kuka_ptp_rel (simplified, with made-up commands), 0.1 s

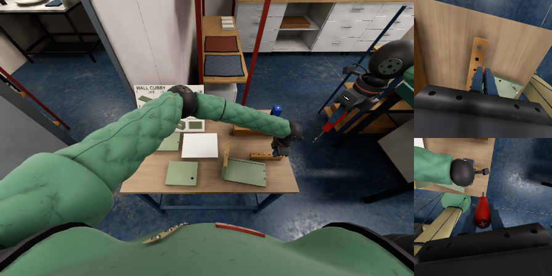R joints 96 88 -97 133 90 -89 24, 513 -464 438, -1 1 -100, 35 -94 -1, 27. L joints 70 -12 -110 76 73 -71 3, 568 -382 83, 0 0 -100, -100 3 0, 6. Torso joints 889. Base. Head 0 54. Camera 135 -12 858, 58 1 -82, 0 -100 -1

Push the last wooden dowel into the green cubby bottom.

R: PTP_REL {A1 -0.10, A2 0.02, A3 -0.09, A4 -0.02, A5 -0.13, A6 0.15, A7 -0.04}
R: GRIP(0.0)
L: PTP_REL {A1 -0.24, A2 1.16, A3 -1.16, A4 2.86, A5 -1.27, A6 0.56, A7 2.29}
L: GRIP(0.3)
SET_torso({t1 1.4})
